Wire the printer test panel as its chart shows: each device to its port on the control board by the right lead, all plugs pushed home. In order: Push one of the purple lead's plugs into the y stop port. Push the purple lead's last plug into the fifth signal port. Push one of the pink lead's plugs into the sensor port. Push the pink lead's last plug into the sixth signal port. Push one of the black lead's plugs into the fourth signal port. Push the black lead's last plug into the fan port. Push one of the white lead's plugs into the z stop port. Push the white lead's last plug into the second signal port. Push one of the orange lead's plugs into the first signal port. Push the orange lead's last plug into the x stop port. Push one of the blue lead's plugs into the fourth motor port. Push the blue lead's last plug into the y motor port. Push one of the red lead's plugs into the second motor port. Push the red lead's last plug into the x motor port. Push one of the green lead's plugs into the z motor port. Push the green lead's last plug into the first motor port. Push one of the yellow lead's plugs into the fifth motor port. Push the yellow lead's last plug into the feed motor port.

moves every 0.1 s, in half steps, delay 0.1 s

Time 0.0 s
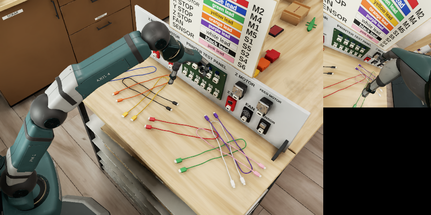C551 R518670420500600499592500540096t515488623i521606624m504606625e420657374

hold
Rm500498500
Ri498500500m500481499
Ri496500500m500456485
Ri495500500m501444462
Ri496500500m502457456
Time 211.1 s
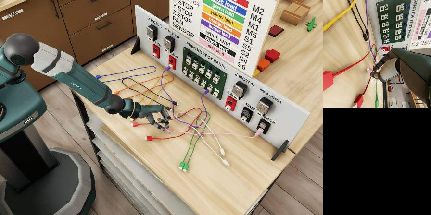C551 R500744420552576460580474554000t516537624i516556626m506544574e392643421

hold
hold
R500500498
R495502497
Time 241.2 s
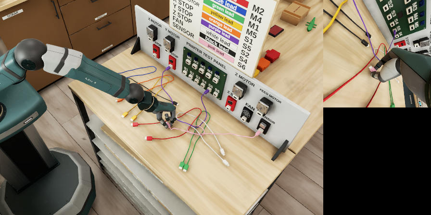C551 R504748425516594469590499545000t516538623i516558625m507545564e397650423

Rt500498500i500502500m500500501
R500496500
R500486500
R500476498
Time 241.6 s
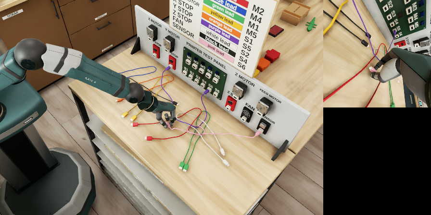C551 R503747425515594469590500544002t515536624i516560625m507545564e397649423

R491480498496496499500
R483492498493492497500
R485498497
R489500496
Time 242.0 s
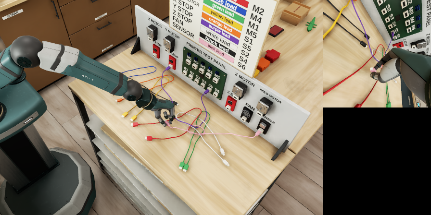C551 R502744425517593468588500547002t515535623i516560625m507545564e395646423

hold
hold
hold
R503504497493494495500t500502501i500495500m499499510
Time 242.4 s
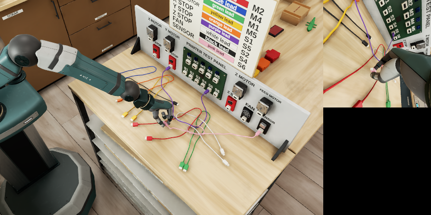C551 R501744424518593467588500547002t515535623i516560625m507545564e394645423

R509508496488486492500
R516514497481480488500t500503501i500496500
R518516496476476485500t501502499i501497499
R512518497481482488500t501507497i501494497m500500498
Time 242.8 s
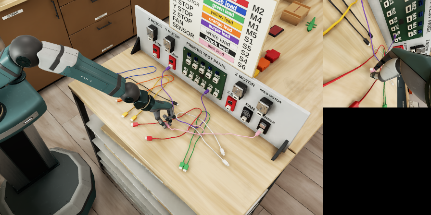C551 R503745424526589462584500555000t515535625i516558626m506543574e395647423

R506514499490490492500
R502508500495496497500t500502500i500499500m500500499
Rt499498501i499502501m500500501
Rt499495501i499504501m500500502
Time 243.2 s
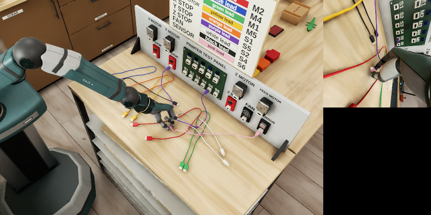C551 R505748423535583456578500562000t516537624i516558625m506544572e396648423

Rt499494500i499506500
Rt500492500i499509500
Rt500495500i499509499
hold
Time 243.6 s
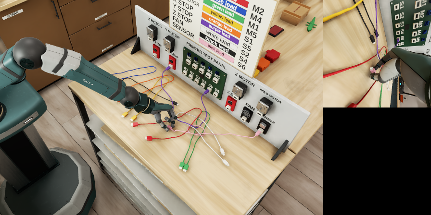C551 R505748423535583456578500562008t515531625i515563626m506544574e396648423

Ri500502500
Ri500498500
hold
hold
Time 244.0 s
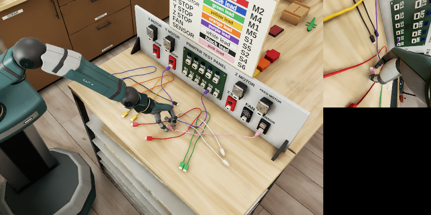C551 R505748423535583456578500562013t515528625i515568625m506544574e396649423

hold
Rt501500499i500499500
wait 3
Rt500502500i500497500
Rt500505500i501495499m500500497
R500498500t500503500i501496499
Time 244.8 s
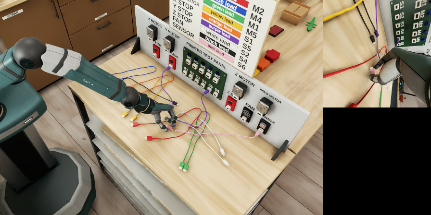C551 R505748423535583456578500562011t515529624i515565625m506544574e396649423

R500488500t500503500i500497499m500500497
R498476498t500502500i500498500m500500497
R490478492500502500500t500503499i500497499m500500497
R484486485t500499501i500502501m500500504
